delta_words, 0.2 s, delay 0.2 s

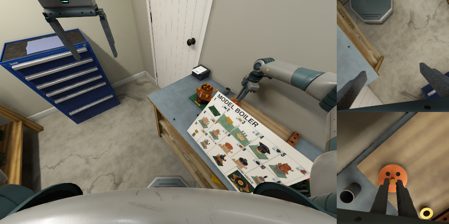R 505 592 554, 0 100 0, -20 0 -98, 18. L -278 217 436, 0 100 0, -99 0 -16, 128. Base. Camera 659, 0 81 59, 100 0 0

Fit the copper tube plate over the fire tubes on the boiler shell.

R left 2 down 1 tipaway 0 L near 1 B500500500
